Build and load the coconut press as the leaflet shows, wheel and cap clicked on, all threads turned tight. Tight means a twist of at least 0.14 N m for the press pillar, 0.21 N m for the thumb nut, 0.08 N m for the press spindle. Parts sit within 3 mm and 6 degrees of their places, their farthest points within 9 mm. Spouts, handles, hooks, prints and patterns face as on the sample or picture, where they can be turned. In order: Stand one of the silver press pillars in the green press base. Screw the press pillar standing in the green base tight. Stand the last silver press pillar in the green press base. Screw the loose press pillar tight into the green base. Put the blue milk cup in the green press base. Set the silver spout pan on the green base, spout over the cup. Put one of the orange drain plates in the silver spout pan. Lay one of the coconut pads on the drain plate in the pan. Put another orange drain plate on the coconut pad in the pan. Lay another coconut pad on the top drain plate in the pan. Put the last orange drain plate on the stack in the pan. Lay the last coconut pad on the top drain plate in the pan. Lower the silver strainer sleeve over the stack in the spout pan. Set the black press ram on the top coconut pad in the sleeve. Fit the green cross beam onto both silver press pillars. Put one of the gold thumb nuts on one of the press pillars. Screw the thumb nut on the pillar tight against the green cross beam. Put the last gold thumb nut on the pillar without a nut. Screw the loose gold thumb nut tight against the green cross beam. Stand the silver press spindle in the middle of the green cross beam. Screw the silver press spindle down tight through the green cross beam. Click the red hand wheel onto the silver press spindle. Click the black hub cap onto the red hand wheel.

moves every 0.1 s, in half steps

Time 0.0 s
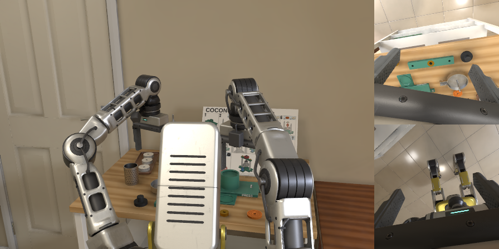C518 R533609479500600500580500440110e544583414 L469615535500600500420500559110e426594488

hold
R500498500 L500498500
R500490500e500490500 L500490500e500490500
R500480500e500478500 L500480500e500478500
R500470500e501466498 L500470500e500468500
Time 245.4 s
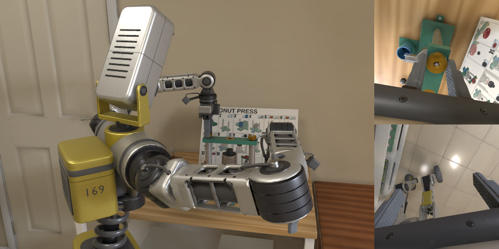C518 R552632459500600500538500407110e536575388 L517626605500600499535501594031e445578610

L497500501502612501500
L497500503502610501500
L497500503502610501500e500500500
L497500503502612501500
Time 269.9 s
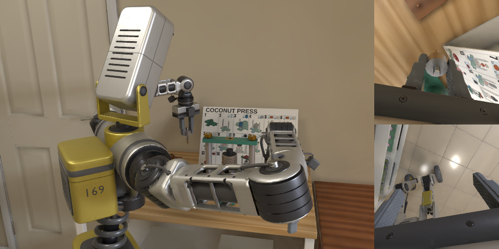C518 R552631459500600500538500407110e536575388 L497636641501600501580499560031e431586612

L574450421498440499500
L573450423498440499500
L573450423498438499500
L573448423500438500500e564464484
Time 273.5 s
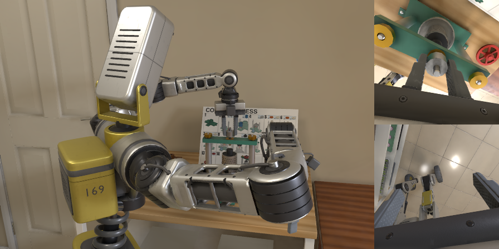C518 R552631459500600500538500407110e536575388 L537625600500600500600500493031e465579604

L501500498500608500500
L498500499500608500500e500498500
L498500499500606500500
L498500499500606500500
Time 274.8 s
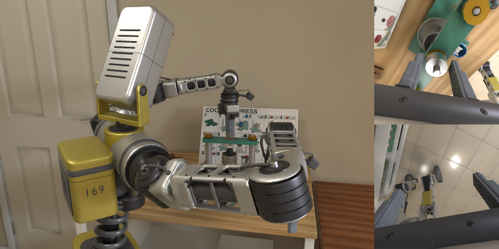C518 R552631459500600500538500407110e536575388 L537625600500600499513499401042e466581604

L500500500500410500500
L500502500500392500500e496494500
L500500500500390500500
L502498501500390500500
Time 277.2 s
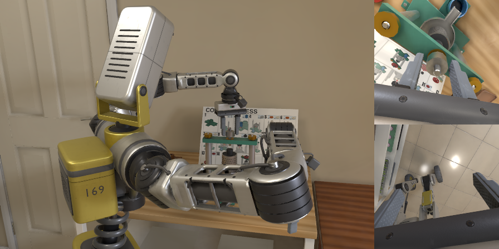C518 R552631459500600500538500407110e536575388 L537625600499600500404499470036e466574603

L500500500500482500500
L500500500500542500500e503496499
L500500500500588500500
L500500500500608500500
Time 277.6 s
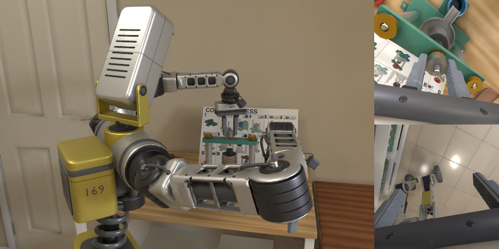C518 R552631459500600500538500407110e536575388 L537625600499600500400499492031e466574603

L500500500500612500500
L500500500500610500500e497502501
L500500500500610500500
L500498500500612500500
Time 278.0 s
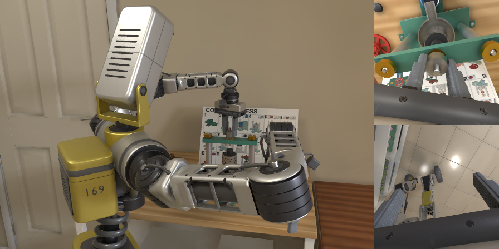C518 R552631459500600500538500407110e536575388 L537625600499600501428499569031e466575603

L500498500500612500500
L500498500500610500500e497502501
L500498500500610500500
L500498500500612500500
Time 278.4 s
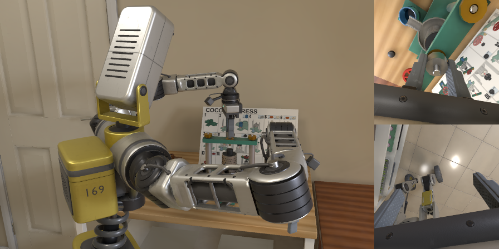C518 R552631459500600500538500407110e536575388 L537625600500600501503499600031e465577604

L500498500500612500500e499504502
L500498500500610500500
L500498500500610500500
L500498500500612500500e500502500
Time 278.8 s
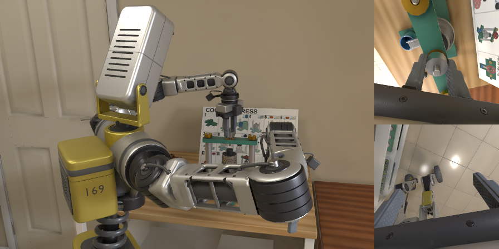C518 R552631459500600500538500407110e536575388 L537625600500600500576500565031e465579604

L500498500500612500500
L500496500500610500500
L500496500500610500500e500502500
L500496500500612500500
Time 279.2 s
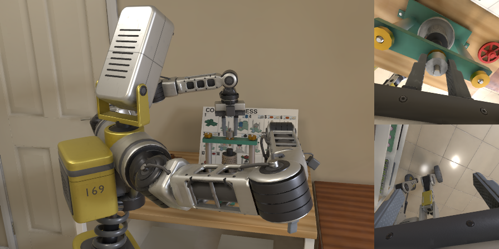C518 R552631459500600500538500407110e536575388 L537625600500600500599499487031e465579604

L500496500500612500500
L500496500500612500500e503500499
L500496500500610500500
L500496500500610500500
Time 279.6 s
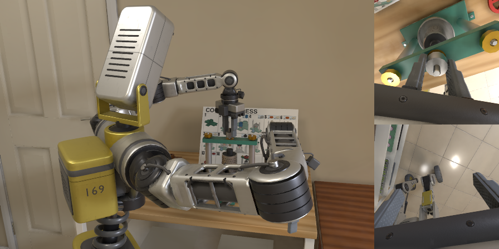C518 R552631459500600500538500407110e536575388 L537625600500600499557499418031e466580604

L500496500500604500500
L500496500500566500500
hold
hold
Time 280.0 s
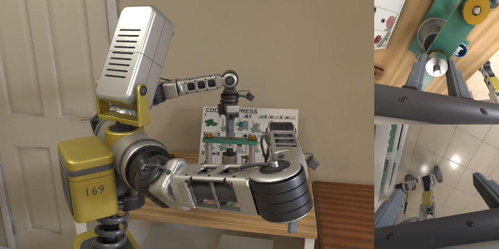C518 R552631459500600500538500407110e536575388 L537625600500600499510499401031e466582604

hold
L500498500500500500511
L500500500500490500500e498492499
L500500500500452500500e498490499
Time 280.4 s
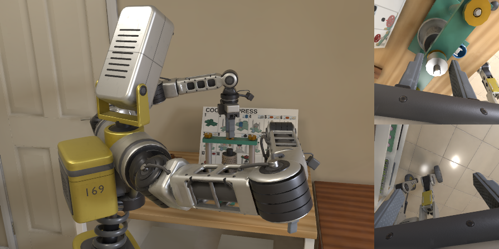C518 R552631459500600500538500407110e536575388 L537625600500600499518499402042e466581604

L500502500500412500500
L500502500500394500500
L500502500500390500500
L500500500500390500500e498492499
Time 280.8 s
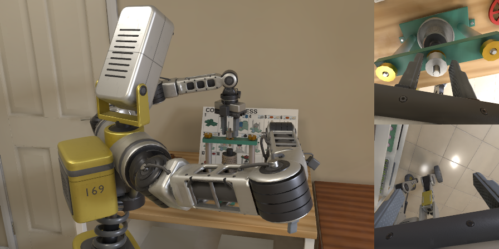C518 R552631459500600500538500407110e536575388 L537625600501600500582499443042e466581604

L500500500500390500500
L500500500500388500500
L500500500500388500500e498494499
L500500500500390500500
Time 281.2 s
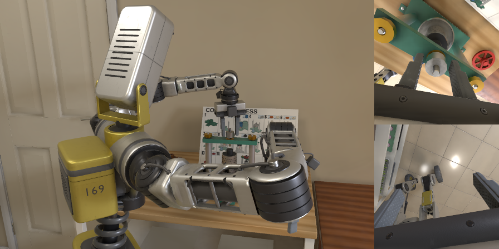C518 R552631459500600500538500407110e536575388 L537625600501600501597499523042e465579604

L500500500498390499500
L498502499498390499500e498492499
L499500502500390500500
L500498500500390500500
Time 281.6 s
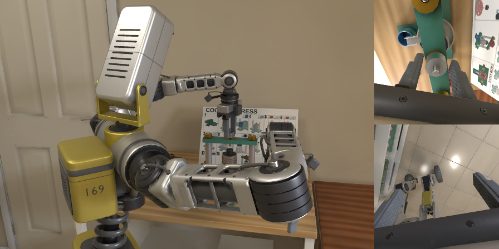C518 R552632459500600500538500407110e536575388 L537625600501600501548499587042e465578604

L500500500500390500500
L500500500500390500500e499492497
L500500500498390499500
L500500500498390499500
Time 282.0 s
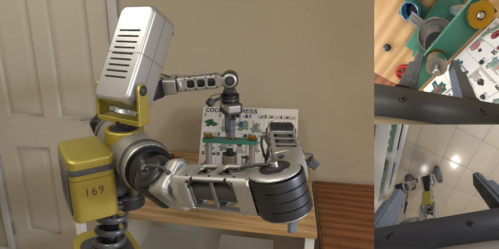C518 R552631459500600500538500407110e536575388 L537625600500600501468499595042e465577604

L500500500500388500500e499490497
L500500500500388500500
L500498500500390500500
L500500500498390499500e501494498
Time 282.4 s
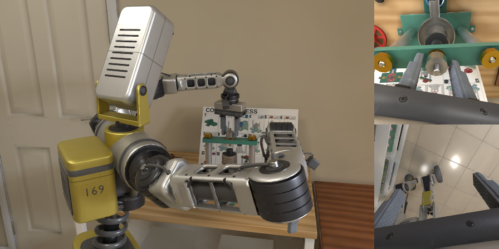C518 R552631459500600500538500407110e536575388 L537625600499600501408499540042e466575603

L500502500498398499479
L500500500500434500500
L498500499500482500500
L500500500500542500500
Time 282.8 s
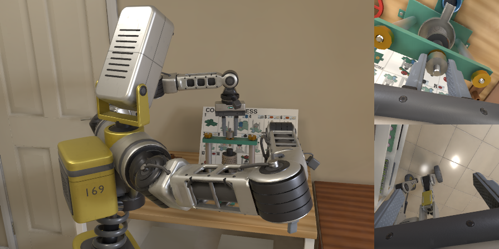C518 R552631459500600500538500407110e536575388 L537625600499600500400499507031e465575603

L500500500500588500500e500500500
L500500500500608500500
L500498500502612501500
L500498500502612501500
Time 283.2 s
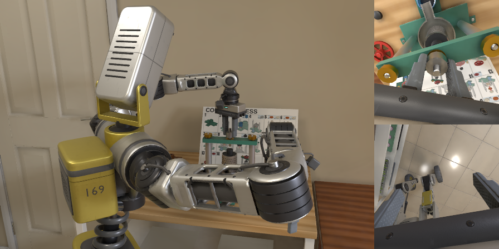C518 R552631459500600500538500407110e536575388 L537625600500600500436500577031e465576603

L500498500500610500500e497502501
L500498500500610500500
L500498500502612501500
L500498500501612498500
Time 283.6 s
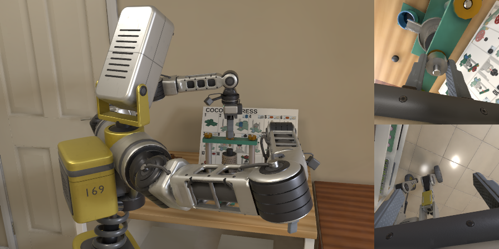C518 R552631459500600500538500407110e536575388 L537626600500600500514500599031e466577604

L499498502501610498500e499500502
L499498502503610499500
L500498500501612498500
L499498502501612498500
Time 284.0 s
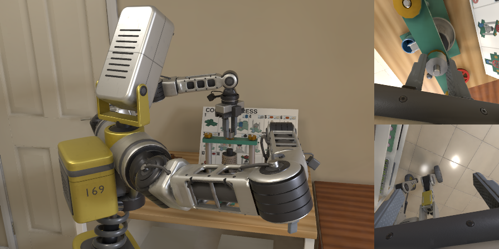C518 R552631459500600500538500407110e536575388 L537626600500600500583500556031e465579604

L499496502501610498500e497498501
L499496502501610498500
L500496500501610498500
L502496501501612498500
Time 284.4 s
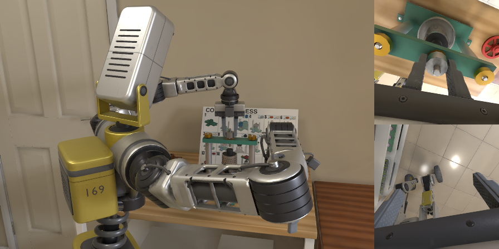C518 R552631459500600500538500407110e536575388 L537626600500600500597500476031e465580604

L502496501501612498500e500500500
L502496501501610498500
L502496501501610498500
L502496501501612498500e500500500
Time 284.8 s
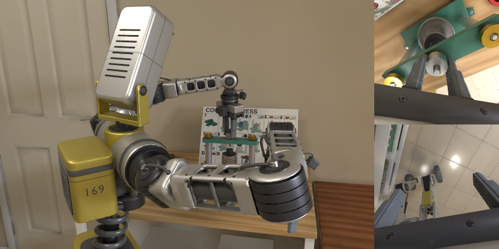C518 R552631459500600500538500407110e536575388 L537626600500600499548500412031e466581604

L502496501500604500500
L502496501500564500500
L502494501500524500500
hold
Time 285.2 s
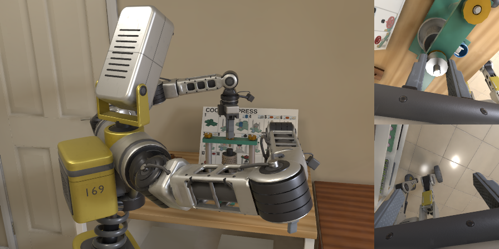C518 R552631459500600500538500407110e536575388 L537626600499600499509499400031e466581604

hold
L502496501500496500511
L502498501500488500500
L502498501500452500500
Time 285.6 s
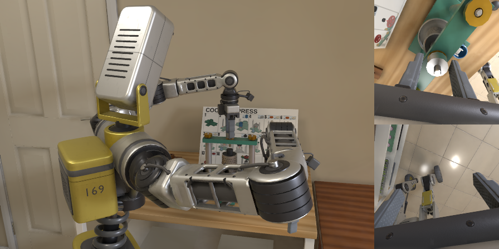C518 R552631459500600500538500407110e536575388 L537625600500600499517499402042e466581604

L499502497500412500500e500496500
L499502497500392500500
L500500500498390499500
L500502500498390499500e497496501
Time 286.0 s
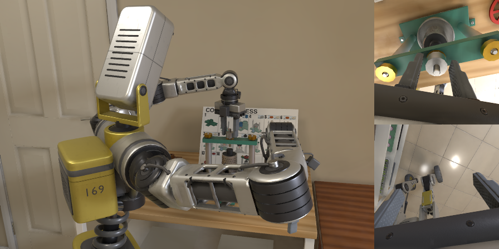C518 R552631459500600500538500407110e536575388 L537626600501600499582499443042e466581604

L500502500500388500500
L500500500500388500500e498490499
L500500500500390500500
L500498500500390500500
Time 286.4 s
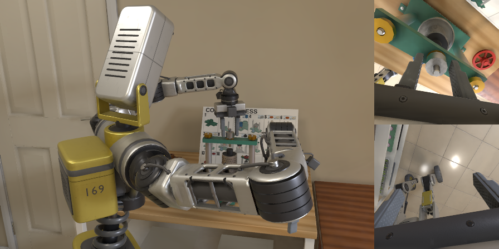C518 R552631459500600500538500407110e536575388 L537626600501600500597499523042e465579604

L500500500500390500500
L500502500500390500500e501492498
L500500500500388500500
L500498500498388499500
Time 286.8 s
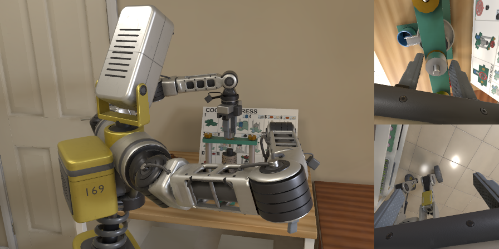C518 R552631459500600500538500407110e536575388 L537626600501600501548499588042e465578604

L500500500498390499500e501492498
L500502500500390500500
L500498500500390500500
L500500500500390500500e503494497
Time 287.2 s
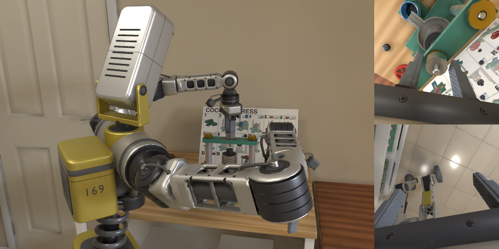C518 R552631459500600500538500407110e536575388 L537626600500600501468499595042e465577604

L500500500498388499500
L500500500498388499500
L499500502500390500500e499490497
L500500500500390500500
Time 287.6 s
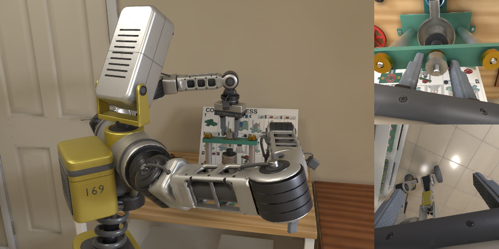C518 R552631459500600500538500407110e536575388 L537626600499600501408499539042e466576603

L501498498500396500479
L498500499500434500500
L500500500500482500500
L500500500500542500500
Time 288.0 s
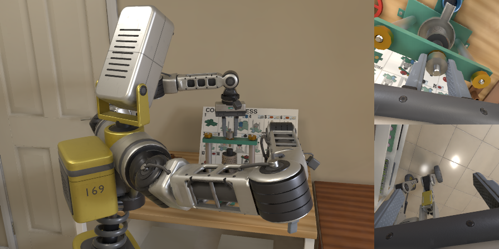C518 R552631459500600500538500407110e536575388 L537626600499600500400499506031e466575603

L500500500500588500500e500500500
L500500500500608500500
L500500500500610500500
L500500500500610500500e499504502
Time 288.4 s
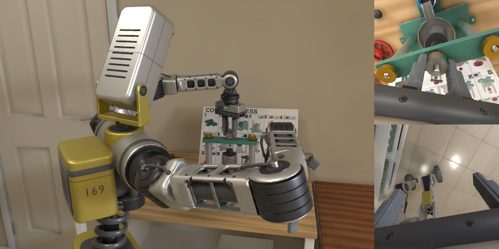C518 R552631459500600500538500407110e536575388 L537626600500600501435499576031e465576603

L500500500500612500500
L500500500500612500500
L500500500500612500500
L500500500500610500500e502504501
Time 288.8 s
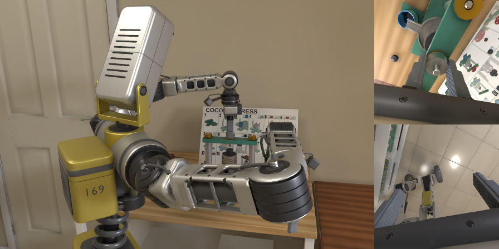C518 R552631459500600500538500407110e536575388 L537626600500600500513500599031e465578604

L500500500502610501500
L500498500502612501500
L500498500500612500500e500500500
L500498500500610500500
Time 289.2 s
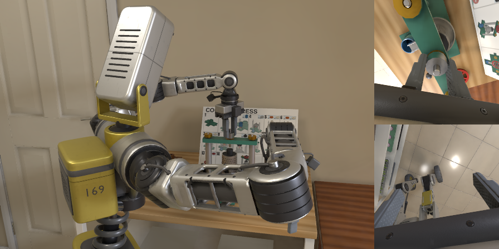C518 R552632459500600500538500407110e536575388 L537626600501600500582500557031e465579604

L500498500503610499500
L500498500501612498500
L500498500500612500500e500500500
L500498500501612498500
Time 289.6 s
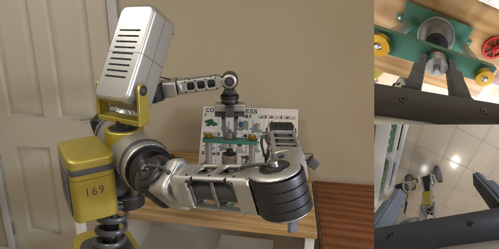C518 R552631459500600500538500407110e536575388 L537626600500600499597500477031e465580604

L500498500501610498500
L500498500501610498500e497502501
L500498500501612498500
L500496500501612498500
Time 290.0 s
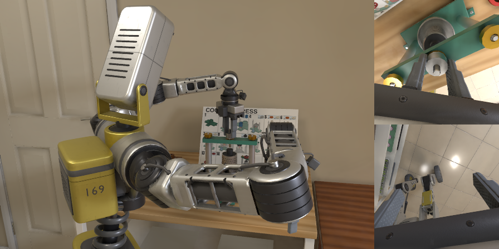C518 R552632459500600500538500407110e536575388 L537626600500600499548499412031e466581604

L500496500501604498500
L500496500501564498500e500496500
L500496500501522498500
hold
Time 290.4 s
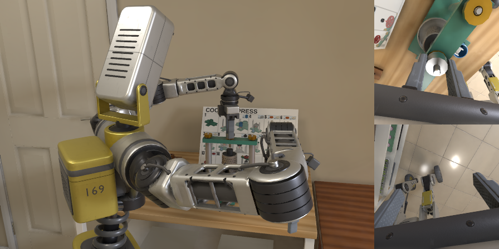C518 R552631459500600500538500407110e536575388 L537626600499600499511499401031e466581604

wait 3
L500492500
hold
hold
L500494500501500498511
L500496500501490498500
L500498500500452500500
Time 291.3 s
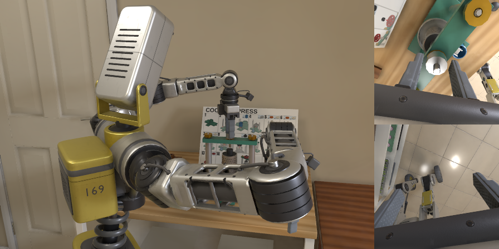C518 R552631459500600500538500407110e536575388 L537625600500600499519499402042e466581604

L500504500500412500500
L500504500500394500500e500496500
L500502500500390500500
L500500500500390500500
